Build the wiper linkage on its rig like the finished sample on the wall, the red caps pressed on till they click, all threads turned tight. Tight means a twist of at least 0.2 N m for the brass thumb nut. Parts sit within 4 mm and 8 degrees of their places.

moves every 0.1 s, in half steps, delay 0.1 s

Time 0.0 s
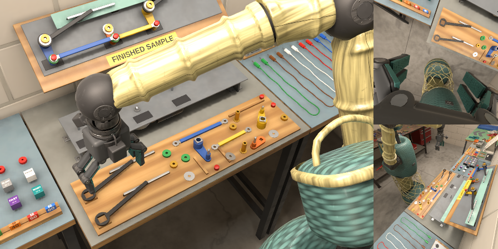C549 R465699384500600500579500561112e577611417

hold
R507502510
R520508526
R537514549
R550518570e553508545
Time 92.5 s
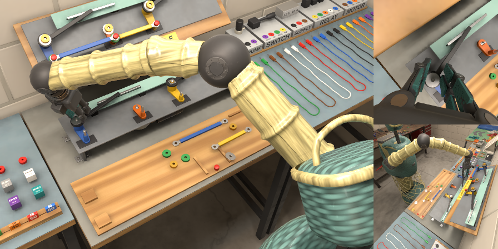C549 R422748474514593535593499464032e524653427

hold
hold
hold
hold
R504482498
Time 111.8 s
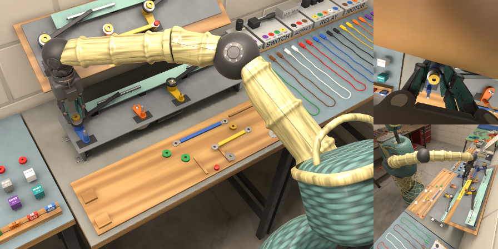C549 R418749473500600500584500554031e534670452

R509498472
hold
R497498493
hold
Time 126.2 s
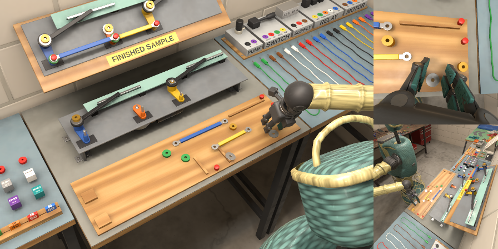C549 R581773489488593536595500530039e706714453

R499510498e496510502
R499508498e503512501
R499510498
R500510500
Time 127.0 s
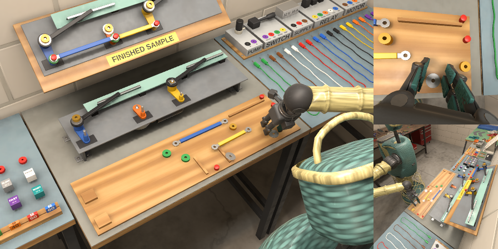C549 R581775489488593536595500530039e707716453

hold
hold
R498500501500500500495
hold
hold
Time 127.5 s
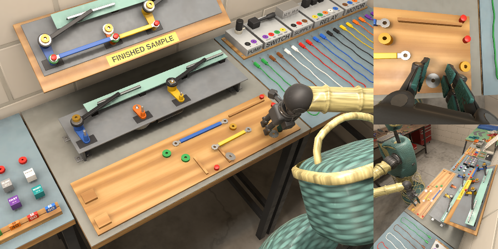C549 R580775489488593536595500530039e706716453

hold
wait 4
R504500498500518500500
R505500498500538500500
R505500498502550499500
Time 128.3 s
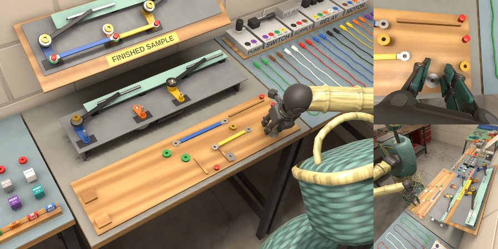C549 R581775489490593536597500526035e706714454

R508500499500554500500
R508500499500554500500
R506500499500550500500
R502500499500530500500
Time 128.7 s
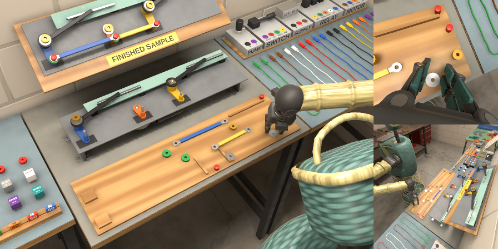C549 R583775489505593537599500487035e698702459

R500500500500506500500
R498500501500476500500
R495500502500458500500
R496502500500468500500
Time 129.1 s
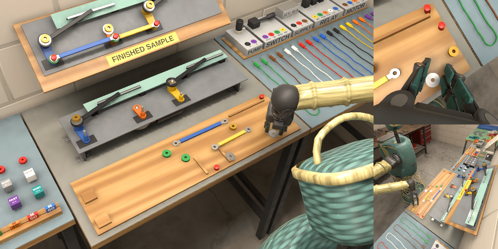C549 R583775489507593537598500481034e697699459

R497504499500486500496
hold
hold
hold
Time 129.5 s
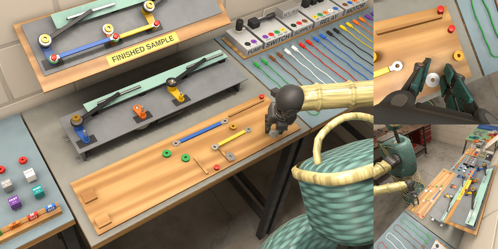C549 R582775489501593537600500496033e700704458

hold
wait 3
R500484500
R498462501500500500494
R488448499
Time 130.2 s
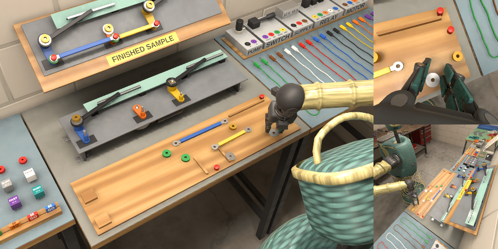C549 R582773489501593537600500496033e700704457

R478444499502500499494e480460509
R461446502502498499500
R445450505500496500500
R427452504500496500500
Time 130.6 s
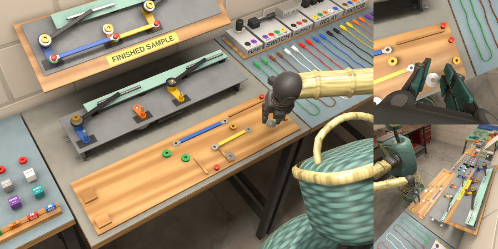C549 R574760490501593538600500497033e693690460

R414456503500494500500
R406464504500492500500e405416527
R400468507500492500500e400428527
R396476507499492503500e397436524
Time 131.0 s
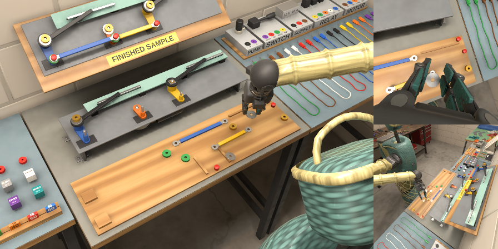C549 R555752491500593538600499502032e672670466

R393478506499492503500e396446522
R393482506501492502500e395454520
R393486506501492502500e395462516
R394488507501490502500e399472514
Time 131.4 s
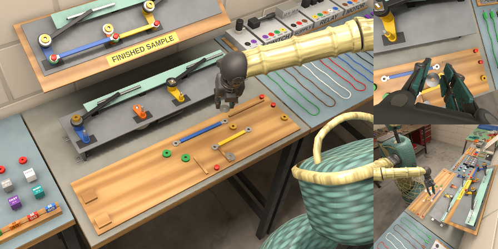C549 R534748493498593537600499507032e654661470

R396490507501490502500e400478511
R396492507501492502500e399482510
R394494507501492502500e400488507
R394494507501492502500e402494506
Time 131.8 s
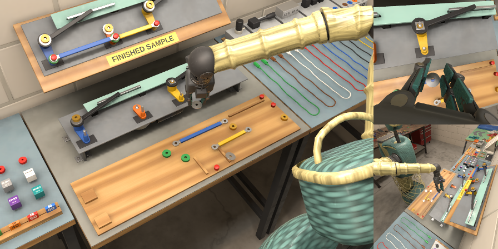C549 R511747494496593537599499513032e631655473

R394494507501492502500e403498503
R395496509501492502500e404504501
R395498509501492502500e403508499
R392500508503494501500e403510497
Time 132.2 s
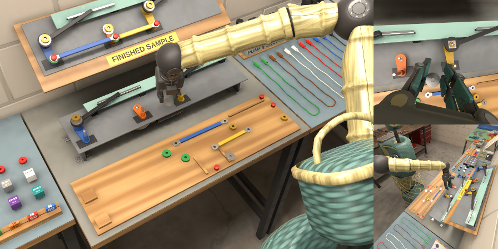C549 R485746496493593536598500519032e604655474

R397502509503494501500e404516496
R414510508
R433514508501498502500
R463516505501498502500
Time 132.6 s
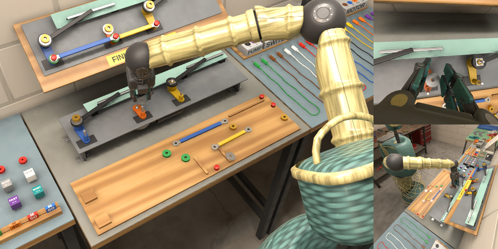C549 R467748497493593537598499522032e588657473

R489516505
R502516504
R503514501
R500508500
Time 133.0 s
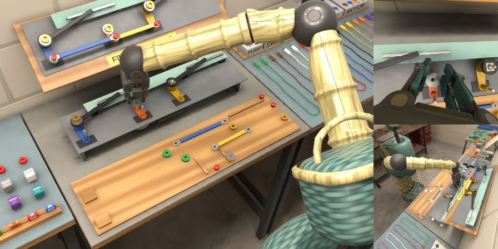C549 R464751498492593537597500523032e583659473

hold
hold
hold
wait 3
R502502499
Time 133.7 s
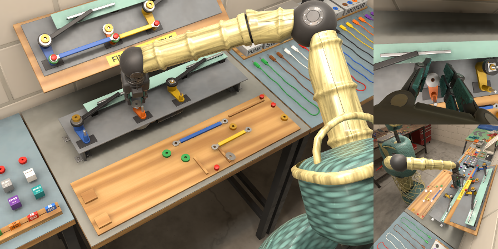C549 R464752498492593537597500523032e583660473

R502504499
R499508498
R499508498e498510505
R499508498
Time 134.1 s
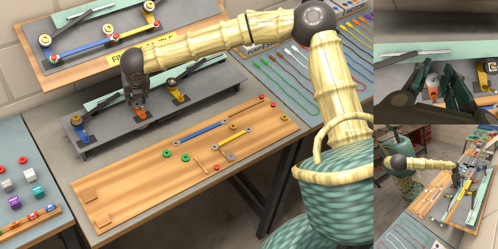C549 R464753498492593537597500523032e583660473

R500508500
R500508500
R500508500
R500506500
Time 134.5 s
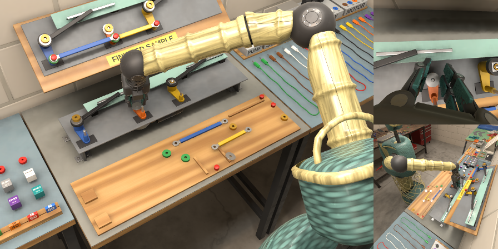C549 R464755498492593537597500523032e583661474

hold
hold
R499500498500500500510
R499500498500500500509
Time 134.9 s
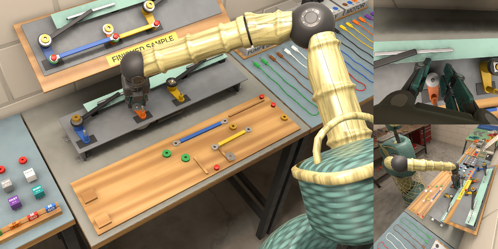C549 R464756498492593537597500523033e583662474

hold
hold
hold
hold
R502480499
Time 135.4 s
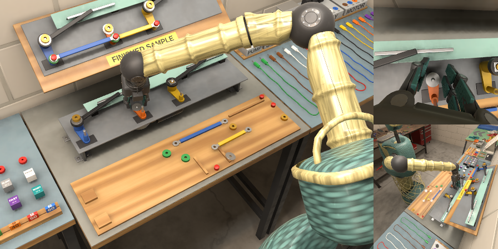C549 R464756498492593537597500523042e583662474

R510462498499500498497
R535456495497498497500e542484501
R563466494495494498500e572490510
R591482497492490497500e596494514
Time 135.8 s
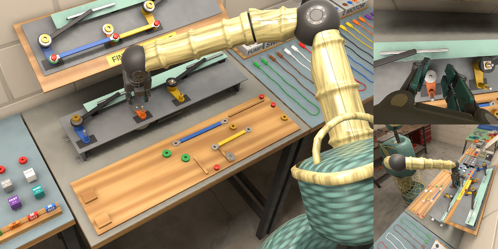C549 R467749497492593536597499523039e587659473

R607494494489486494500e608502518
R610502491486484493500e612512516
R612506492486484493500e613518513
R612508492485484491500e611522510
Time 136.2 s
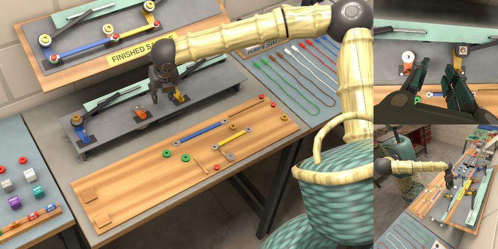C549 R489747495492596528594498533039e609659476

R612510490483482490500e608528507
R610514491483480490500e606532503
R610516491483482492500e603536500
R610522491485482491500e604542498
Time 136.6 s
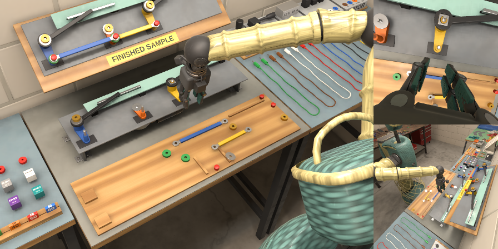C549 R516750493494599515588498547039e639667477

R608528492485482491500e596546495
R600536493487486490500e584546493
R587544494488488492500
R567550494491490495500
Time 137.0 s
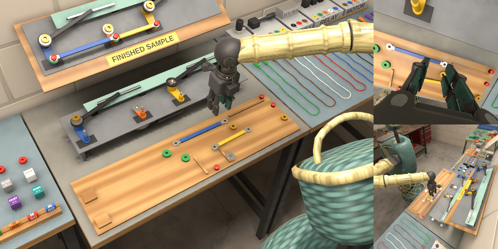C549 R536755492497600506583499556039e655674476

R549556496494492496500
R529554496496496495500
R513546499497498497500
R502524499
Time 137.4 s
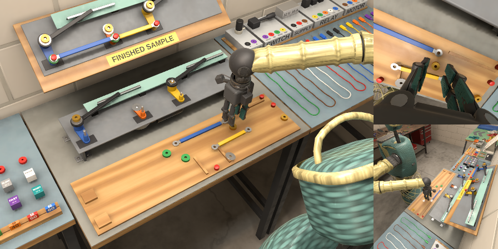C549 R547766491500600501579500561039e664681475

hold
hold
hold
R500500500
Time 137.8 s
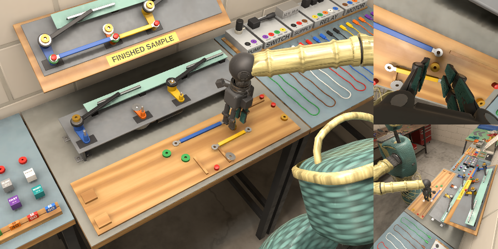C549 R547769491500600500579500562039e663682476

hold
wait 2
R499514498e500512504
R498528496
R498532496
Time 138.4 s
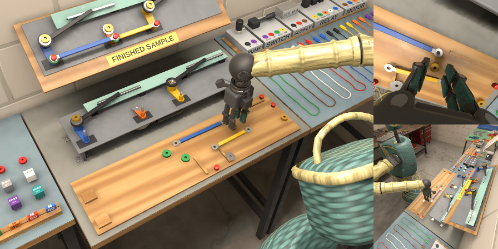C549 R547771491500600500579500562039e663683476

R497524499
R499512498
hold
hold
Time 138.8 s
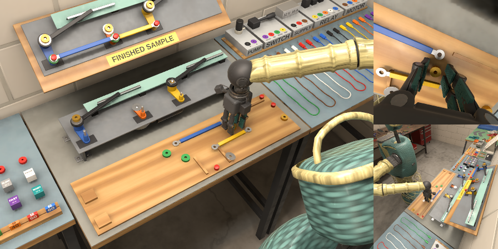C549 R547776490500600500579500562039e662685477

R499500498500500500462
hold
hold
hold
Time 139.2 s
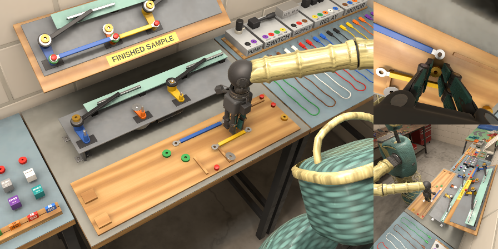C549 R547776490500600500579500562022e662685477

hold
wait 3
R500478500
R497456499
R490438498502498499500e499482494
